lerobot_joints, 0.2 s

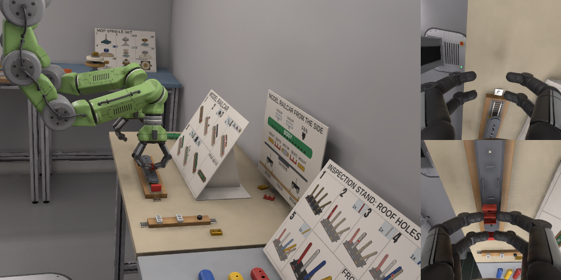R joints -11 -2 24 84 111 139 133, 467 -189 60, 0 -26 -97, 100 -1 0, 17, tips 18 -18 131, 18 16 131, -18 11 129, -18 -11 129. L joints -15 -17 45 77 131 131 -25, 436 106 59, 1 2 -100, 99 14 1, 46, tips 18 31 131, 18 -31 131, -18 -31 131, -18 31 130. Torso joints 826. Base. Camera 209 -1606 681, 29 90 -33, 96 -27 9
{"right_j1.pos": -10.7, "right_j2.pos": -2.3, "right_j3.pos": 24.4, "right_j4.pos": 84.3, "right_j5.pos": 111.2, "right_j6.pos": 139.3, "right_j7.pos": 133.0, "right_grip.pos": 14, "right_thumb_x.pos": 18.4, "right_thumb_y.pos": -17.8, "right_thumb_z.pos": 130.9, "right_index_x.pos": 18.4, "right_index_y.pos": 15.5, "right_index_z.pos": 130.9, "right_middle_x.pos": -18.4, "right_middle_y.pos": 11.1, "right_middle_z.pos": 129.5, "right_ring_x.pos": -18.4, "right_ring_y.pos": -11.5, "right_ring_z.pos": 129.0, "left_j1.pos": -15.3, "left_j2.pos": -17.2, "left_j3.pos": 44.7, "left_j4.pos": 77.0, "left_j5.pos": 130.9, "left_j6.pos": 131.2, "left_j7.pos": -24.7, "left_grip.pos": 37, "left_thumb_x.pos": 18.4, "left_thumb_y.pos": 31.3, "left_thumb_z.pos": 130.7, "left_index_x.pos": 18.4, "left_index_y.pos": -30.9, "left_index_z.pos": 130.8, "left_middle_x.pos": -18.4, "left_middle_y.pos": -31.3, "left_middle_z.pos": 130.6, "left_ring_x.pos": -18.4, "left_ring_y.pos": 30.7, "left_ring_z.pos": 130.4, "t1.pos": 826.0, "forward.pos": 0.0, "left.pos": 0.0, "turn_left.pos": 0.0}

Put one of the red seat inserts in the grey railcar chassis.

{"right_j1.pos": -10.5, "right_j2.pos": -2.3, "right_j3.pos": 24.3, "right_j4.pos": 84.3, "right_j5.pos": 111.4, "right_j6.pos": 139.0, "right_j7.pos": 133.0, "right_grip.pos": 2, "right_thumb_x.pos": 18.4, "right_thumb_y.pos": -15.2, "right_thumb_z.pos": 129.7, "right_index_x.pos": 18.4, "right_index_y.pos": 11.7, "right_index_z.pos": 129.0, "right_middle_x.pos": -18.4, "right_middle_y.pos": 10.9, "right_middle_z.pos": 129.3, "right_ring_x.pos": -18.4, "right_ring_y.pos": -11.2, "right_ring_z.pos": 129.1, "left_j1.pos": -15.3, "left_j2.pos": -17.1, "left_j3.pos": 44.7, "left_j4.pos": 77.0, "left_j5.pos": 130.9, "left_j6.pos": 131.2, "left_j7.pos": -24.7, "left_grip.pos": 37, "left_thumb_x.pos": 18.4, "left_thumb_y.pos": 31.1, "left_thumb_z.pos": 129.9, "left_index_x.pos": 18.4, "left_index_y.pos": -31.2, "left_index_z.pos": 130.3, "left_middle_x.pos": -18.4, "left_middle_y.pos": -31.8, "left_middle_z.pos": 129.9, "left_ring_x.pos": -18.4, "left_ring_y.pos": 30.5, "left_ring_z.pos": 130.4, "t1.pos": 826.0, "forward.pos": 0.0, "left.pos": 0.0, "turn_left.pos": 0.0}
